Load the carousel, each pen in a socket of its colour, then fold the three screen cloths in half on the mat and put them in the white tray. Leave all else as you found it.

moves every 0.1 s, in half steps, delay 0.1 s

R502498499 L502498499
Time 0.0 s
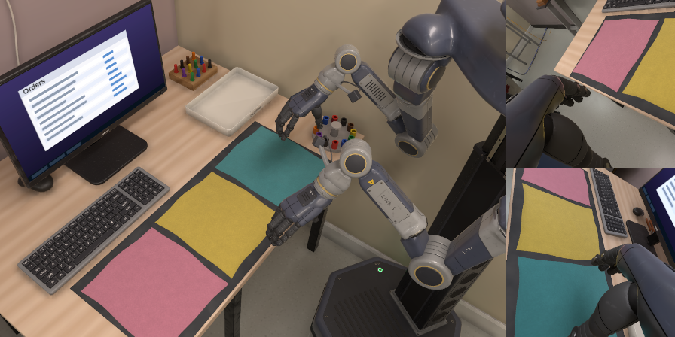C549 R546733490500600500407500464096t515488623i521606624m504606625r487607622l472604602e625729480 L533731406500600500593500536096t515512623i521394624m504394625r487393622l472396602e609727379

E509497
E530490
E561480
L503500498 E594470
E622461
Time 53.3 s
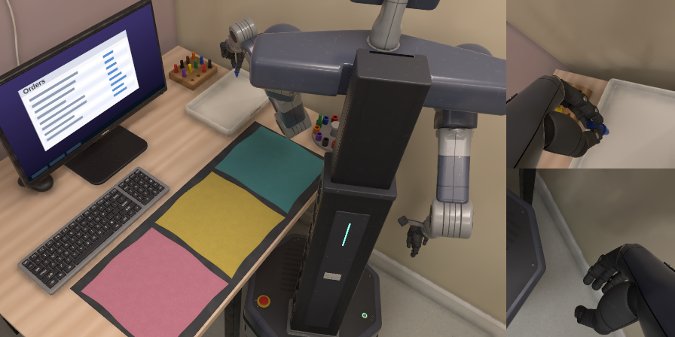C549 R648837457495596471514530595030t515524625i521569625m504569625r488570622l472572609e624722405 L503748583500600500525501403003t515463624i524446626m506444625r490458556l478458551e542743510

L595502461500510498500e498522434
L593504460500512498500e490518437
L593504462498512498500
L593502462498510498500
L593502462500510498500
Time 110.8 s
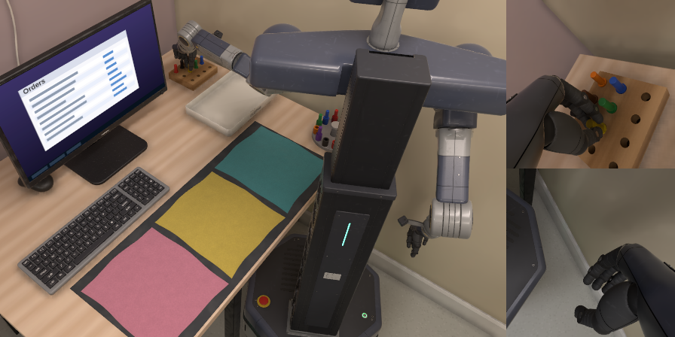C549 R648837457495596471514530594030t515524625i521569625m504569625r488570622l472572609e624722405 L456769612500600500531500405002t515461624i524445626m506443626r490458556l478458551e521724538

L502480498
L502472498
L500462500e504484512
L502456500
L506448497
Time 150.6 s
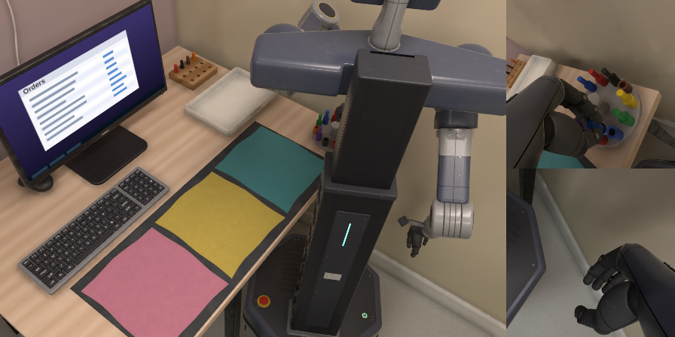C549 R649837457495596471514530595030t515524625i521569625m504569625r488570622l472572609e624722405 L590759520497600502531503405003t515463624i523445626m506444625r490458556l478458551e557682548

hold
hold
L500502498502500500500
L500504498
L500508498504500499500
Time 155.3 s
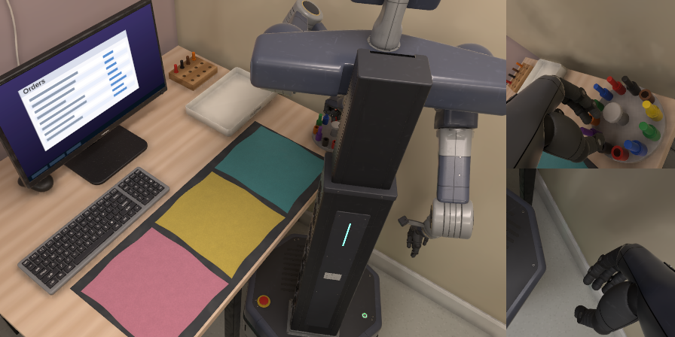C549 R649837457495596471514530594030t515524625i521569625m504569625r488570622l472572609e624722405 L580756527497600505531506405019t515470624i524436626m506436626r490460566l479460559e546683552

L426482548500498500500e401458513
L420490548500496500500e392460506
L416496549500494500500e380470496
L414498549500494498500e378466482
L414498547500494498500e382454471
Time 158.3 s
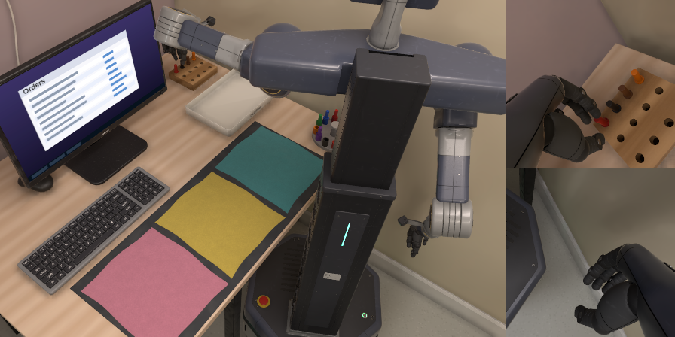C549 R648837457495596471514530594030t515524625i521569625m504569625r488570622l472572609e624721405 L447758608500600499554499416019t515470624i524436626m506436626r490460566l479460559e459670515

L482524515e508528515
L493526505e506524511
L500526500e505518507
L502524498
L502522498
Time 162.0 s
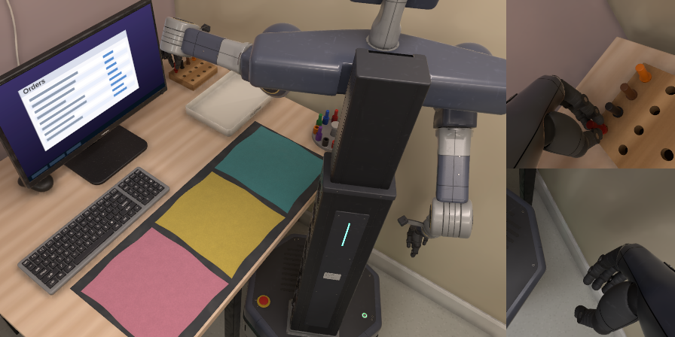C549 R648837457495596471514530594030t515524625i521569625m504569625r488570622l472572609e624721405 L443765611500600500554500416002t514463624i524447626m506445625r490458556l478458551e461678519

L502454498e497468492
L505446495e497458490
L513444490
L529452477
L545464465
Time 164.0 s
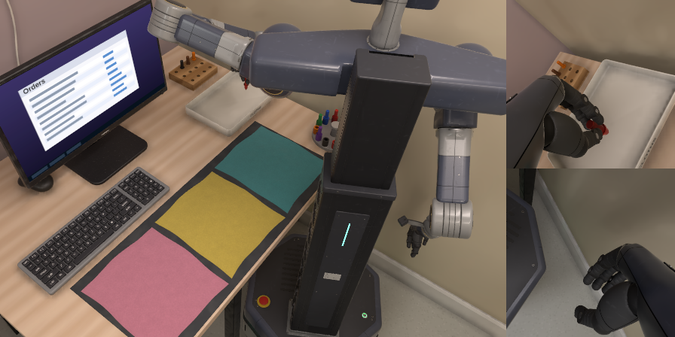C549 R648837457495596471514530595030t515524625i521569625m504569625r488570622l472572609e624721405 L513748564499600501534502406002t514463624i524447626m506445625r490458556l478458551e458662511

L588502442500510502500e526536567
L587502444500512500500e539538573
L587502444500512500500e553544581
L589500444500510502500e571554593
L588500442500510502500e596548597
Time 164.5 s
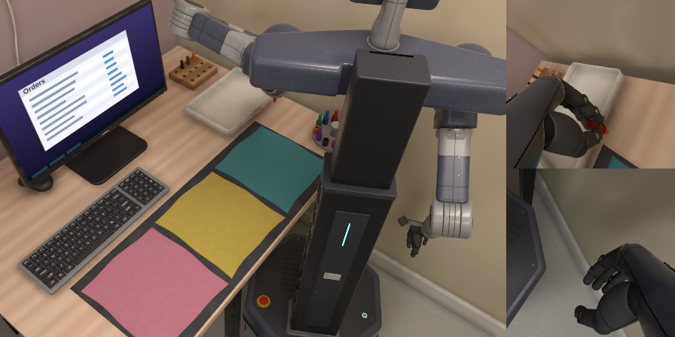C549 R648837457495596471514530595030t515524625i521569625m504569625r488570622l472572609e624722405 L534749550498600502525503403002t514463624i524447626m506445625r490458556l478458551e467671527

L588502442498510502500e613548592
L587502444498512502500e622556575
L587502444500512500500e637542562
L584502443500510500500e656512553
L581502445500508502500e662486540
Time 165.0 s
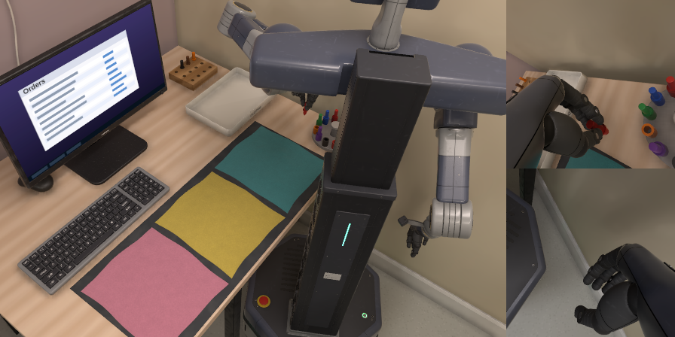C549 R648837457495596471514530594030t515524625i521569625m504569625r488570622l472572609e624722405 L561749534497600503515503401002t514463624i524447626m506445625r490458556l478458551e508684553

L575500450500506500500e651472520
L566500452500504500500e634468504
L556502455e616470493
L547506461e595478486
L538512468e574486483
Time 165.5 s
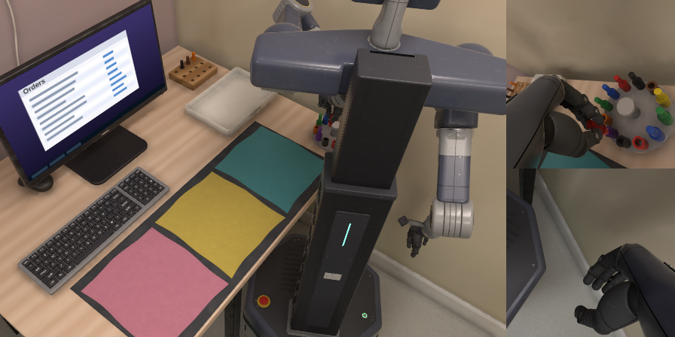C549 R649837457495596471514530595030t515524625i521569625m504569625r488570622l472572609e624722405 L578750521497600503512504401002t514463624i524447626m506445625r490458556l478458551e543677553

L525520480e553488486
L513526490e529496490
L503530495
L500530498
L498522498
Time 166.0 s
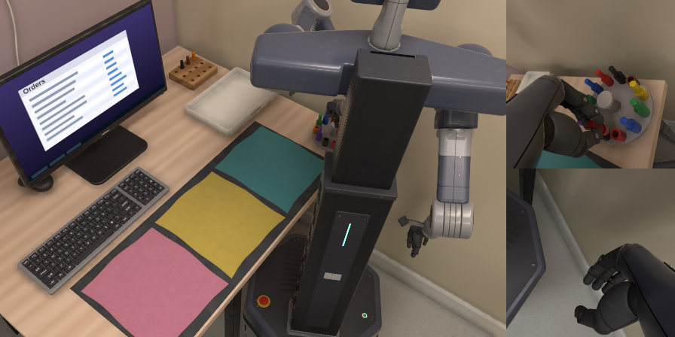C549 R649837457495596471514530595030t515524625i521569625m504569625r488570622l472572609e624722405 L582757519497600503512503401002t514463624i524447626m506445625r490458556l478458551e552678551

L498514498
hold
hold
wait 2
L498500498
L496502501
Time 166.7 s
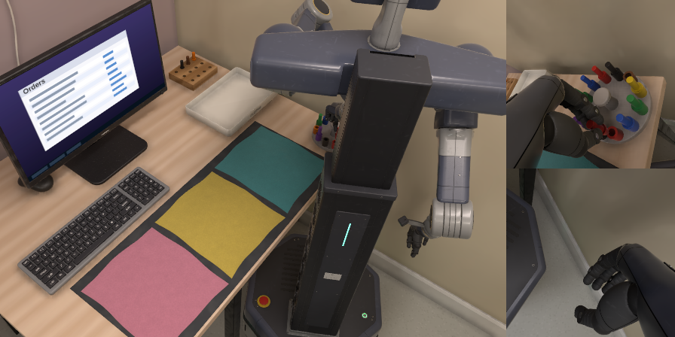C549 R649837457495596471514530595030t515524625i521569625m504569625r488570622l472572609e624722405 L582759519497600503512503401002t514463624i524447626m506445625r490458556l478458551e552680550

hold
hold
hold
L500500498502500498500
L500504498504500497500
L499510496506500497500
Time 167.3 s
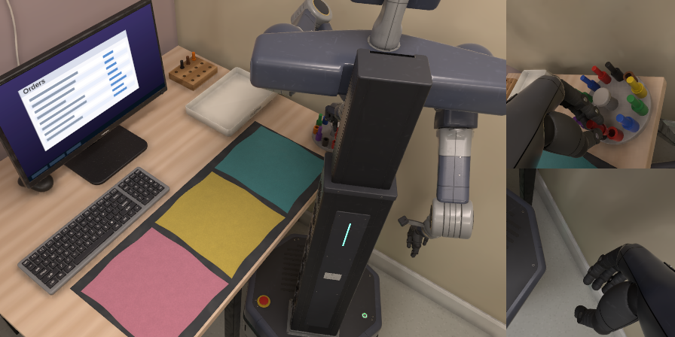C549 R649837457495596471514530595030t515524625i521569625m504569625r488570622l472572609e624722405 L582760519498600504512504401002t514463624i524447626m506445625r490458556l478458551e552681550

L499512496507500495500
L500512498
L498512498
L498510498
L498510500e506500497
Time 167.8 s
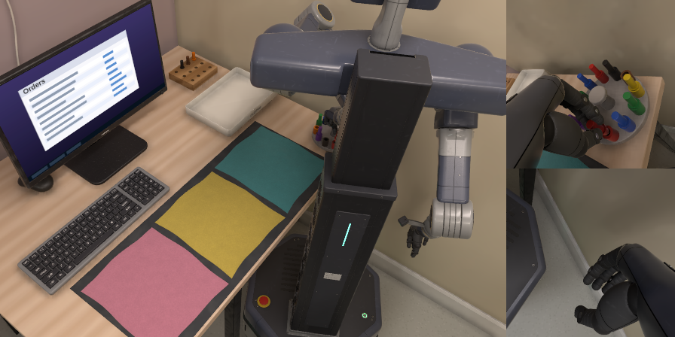C549 R649837457495596471514530595030t515524625i521569625m504569625r488570622l472572609e624722405 L582763518500600507512507401002t514463624i524447626m506445625r490458556l478458551e554684549

L498512500
L500510498
L500510498
L498510498
L498508498
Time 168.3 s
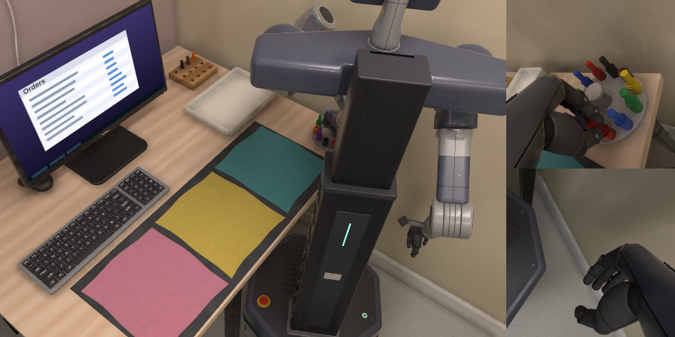C549 R649837457495596471514530594030t515524625i521569625m504569625r488570622l472572609e624722405 L582767519500600507512507401002t514463624i524447626m506445625r490458556l478458551e555685549

L500504498
hold
Lt503488496i498508497m500505498r500499500
hold
hold
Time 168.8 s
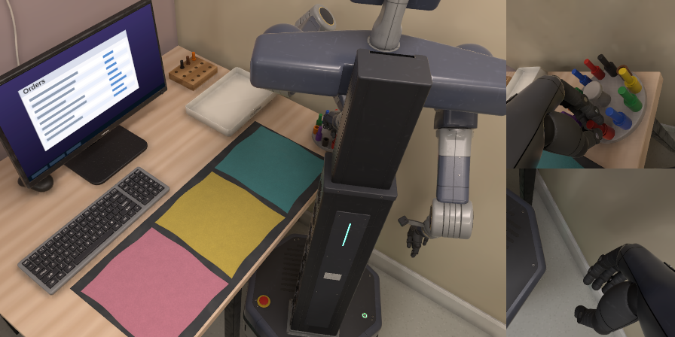C549 R649837457495596471514530594030t515524625i521569625m504569625r488570622l472572609e624722405 L582767518500600507512507401002t515463624i525447626m506445625r490457556l478458551e555685549

Lt501494499i499504499m500503499
Lt499500500i499500500m499500500r500501500
Lt500502500i500498500m500498500
Lt500503500i500497500m500497500
L498500500t500503500i500496500m500496500
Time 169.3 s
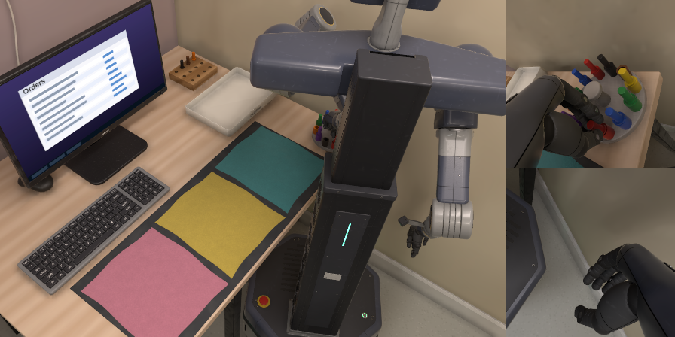C549 R649837457495596471514530595030t515524625i521569625m504569625r488570622l472572609e624722405 L582767518500600507512507401006t515465624i525444626m506443625r490458556l478458551e555685549

Lt500506500i500489500m500493500r500501502l500501501
Lt500504500i499492499r500503503l501503503
Lr500501506l500501504
Li499499499l500501503
Lr500500503l500499504
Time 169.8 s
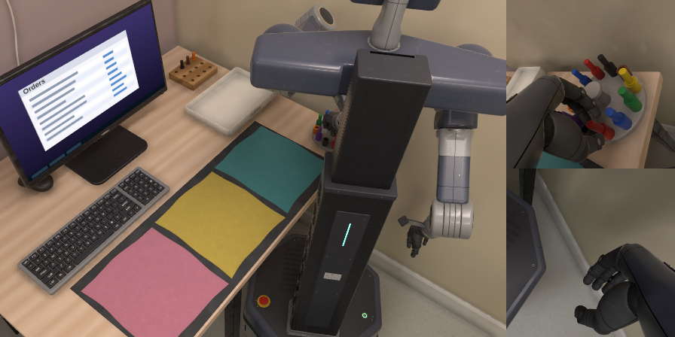C549 R649837457495596471514530595030t515524625i521569625m504569625r488570622l472572609e624722405 L582767519500600507512507401019t515470624i524436625m506436625r490460561l478460555e555685549

Lr500500502l501501504
Lr500500502l501501504
Lr500500502
Lr500500502
Lr500500502
Le490514501
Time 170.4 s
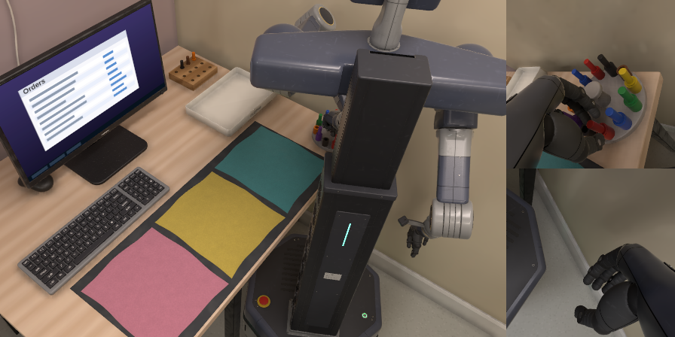C549 R649837457495596471514530595030t515524625i521569625m504569625r488570622l472572609e624722405 L582767519500600507512507401019t515470625i523436625m506436625r490460565l479461559e555685549

Le472538504
Le456558505
Le453564499
Le455562495
Le458558490
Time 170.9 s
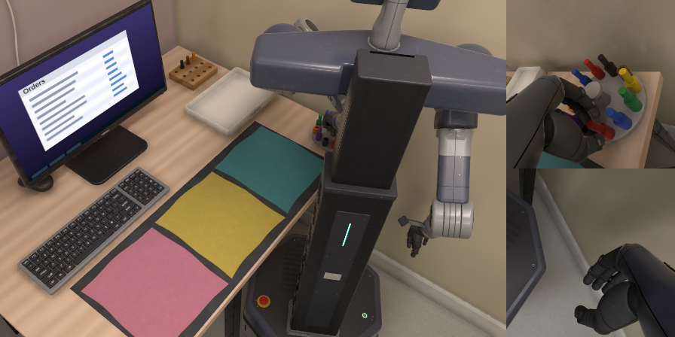C549 R649837457495596471514530594030t515524625i521569625m504569625r488570622l472572609e624722405 L582767519500600507512507401019t515470625i523436625m506436625r490460566l479461559e547696549

L500494498
L500486498
L498476500e505484505
L494466501
L482462513
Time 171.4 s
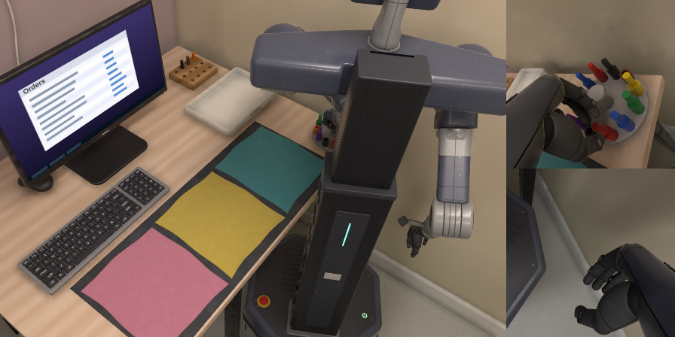C549 R649838457495596471514530595030t515524625i521569625m504569625r488570622l472572609e624722405 L582763519500600507512507401019t515470625i523436625m506436625r490460566l479461559e542702549

L467466525
L451470538e435454522
L438474548e412442521
L431478553e397438512
L427482553500498500500e387434501
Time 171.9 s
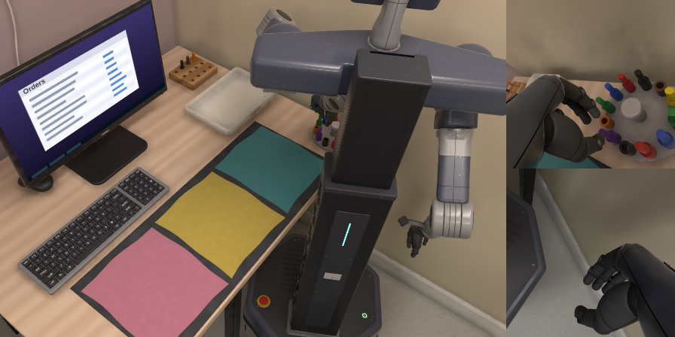C549 R649837457495596471514530594030t515524625i521569625m504569625r488570622l472572609e624722405 L568754530500600507512507401019t515470625i523436625m506436625r490460566l479461559e521688554

L423488554500494500500e383434487
L422494556498492500500e378434472
L420498557498492500500e378430458
L418498559500490500500e389432446
L418498559500490500500e391446432
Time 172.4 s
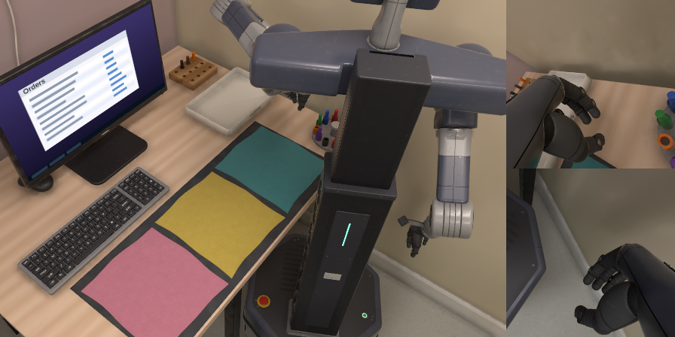C549 R648837457495596471514530595030t515524625i521569625m504569625r488570622l472572609e624722405 L548753544500600506518506402019t515470625i523436625m506436625r490460566l479461559e494673549

L418498559498490500500e406448425
L418498559498490498500e426446424
L418498559500490498500e427474418
L420498559500490500500e424510414
L420498559500490500500
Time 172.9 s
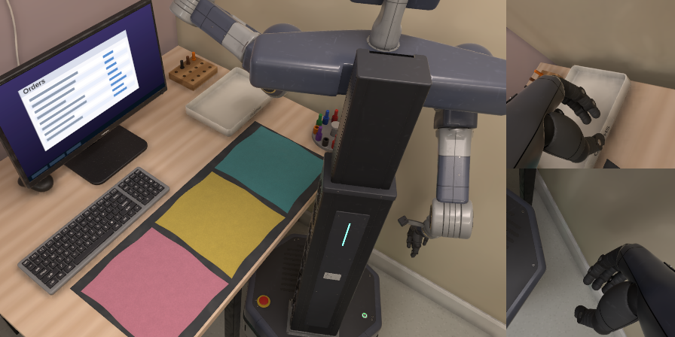C549 R648837457495596471514530594030t515524625i521569625m504569625r488570622l472572609e624722405 L526753561500600504527504404019t515470625i523436625m506436625r490460566l479461559e470660528

L418500559498490500500
L418498559498490500500e472494452
L420498559500490500500e478504459
L420500559500490500500e488496475
L420498559500490500500e499486490
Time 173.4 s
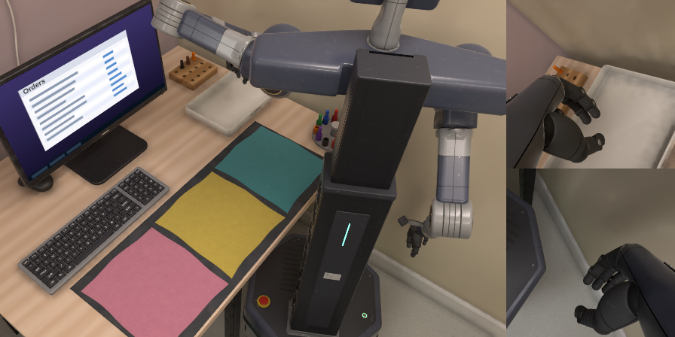C549 R648837457495596471514530595030t515524625i521569625m504569625r488570622l472572609e624722405 L503753577499600502536502407019t515470625i523436625m506436625r490460566l479461559e460660513

L418498559500490500500e502492498
L420498559500490500500e493516493
L420498559498490500500e493520497
L420498559498490498500e501510508
L420498559500492500500e507508517
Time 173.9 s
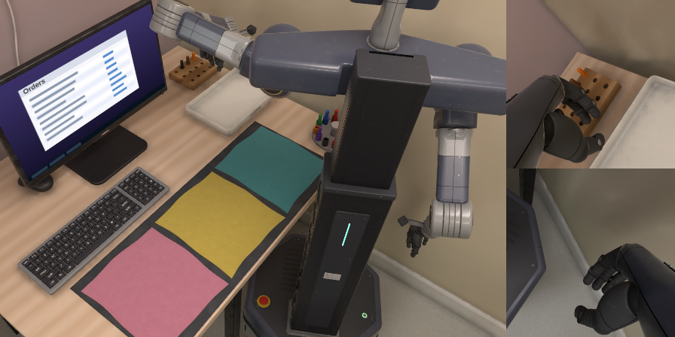C549 R648837457495596471514530595030t515524625i521569625m504569625r488570622l472572609e624722405 L478753596500600500545500411019t515470625i523436625m506436625r490460566l479461559e459661512

L423502556500492502500e507514521
L429506553500494500500e508524523
L434510548e508530525
L438516544
L442518543
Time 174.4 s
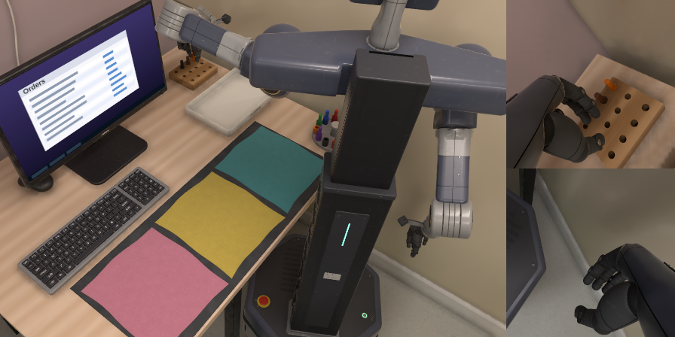C549 R648837457495596471514530594030t515524625i521569625m504569625r488570622l472572609e624722405 L458756610501600500549499413019t515470625i523436625m506436625r490460566l479461559e461668518

L447518540
L460520530
L475524520
L487526510
L496526501
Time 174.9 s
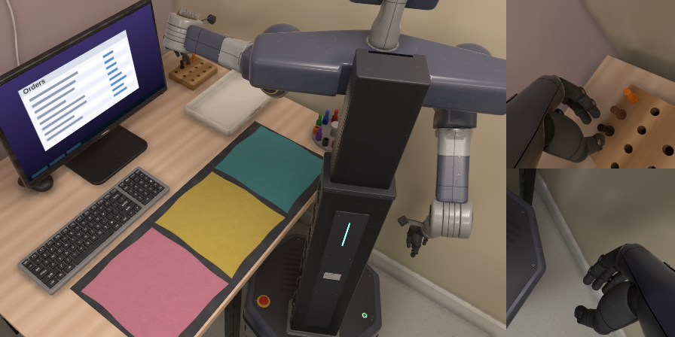C549 R648837457495596471514530594030t515524625i521569625m504569625r488570622l472572609e624722405 L448763618501600500549499413019t515470625i523436625m506436625r490460566l479461559e464680523

L500526498
L502526498
L502518498e505508509
L502510498
L502502498
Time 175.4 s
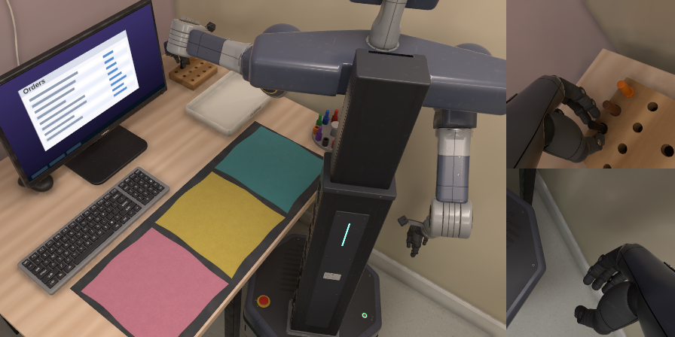C549 R648837457495596471514530594030t515524625i521569625m504569625r488570622l472572609e624722405 L448769618500600500549500413019t515470625i523436625m506436625r490460566l479461559e465683525

L502500498
hold
Lt500496500i500502500m500503500
Lt500494500i500504500m500505500
hold
Lt500495500i500504500m500505500
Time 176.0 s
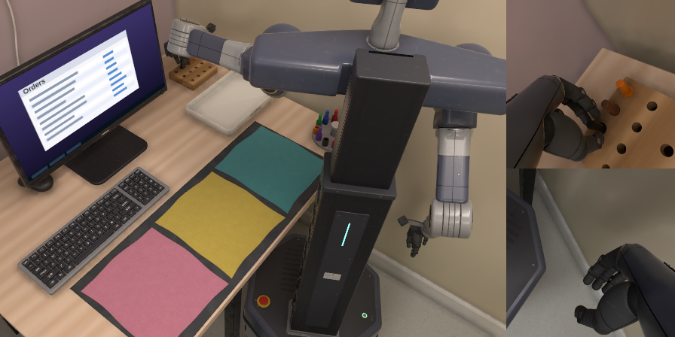C549 R648837457495596471514530594030t515524625i521569625m504569625r488570622l472572609e624722405 L448769618500600500549500413015t515467625i523437625m506438625r490460566l479461559e465683525

Lt500495500i500504500m500505500
Lt500495500i500504500m500505500
Lt500499500i500504500m500501500
Lt500497499i500501500m500502499
Lt501492497i500502499m500503498r500500499l500500499
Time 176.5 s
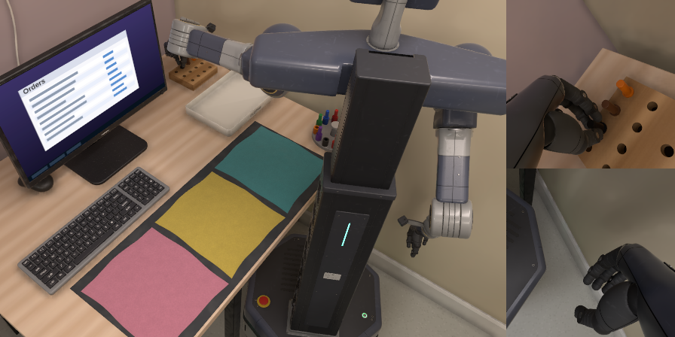C549 R648837457495596471514530594030t515524625i521569625m504569625r488570622l472572609e624722405 L448769618500600500549500413006t515463625i524442626m506443626r490460566l479461559e465683525

Lt501488495i499503498m500505497r500500497l500500497
Lt501491497m500504498l501500497
Lm500505498r500500497
Li499505499r500500497l501499498
Ll500500498
